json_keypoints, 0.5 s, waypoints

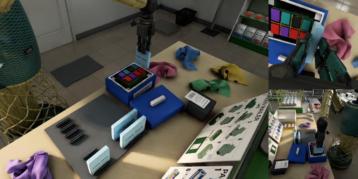R 809 170 240, 1 0 -100, 45 89 0, 20. Base. Camera 968 -676 756, -16 70 -69, 96 28 6
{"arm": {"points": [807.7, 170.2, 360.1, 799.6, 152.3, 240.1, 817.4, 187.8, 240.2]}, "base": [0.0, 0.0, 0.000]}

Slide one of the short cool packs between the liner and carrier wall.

{"arm": {"points": [830.6, 158.0, 313.9, 813.5, 149.8, 194.5, 827.1, 176.7, 194.5]}}
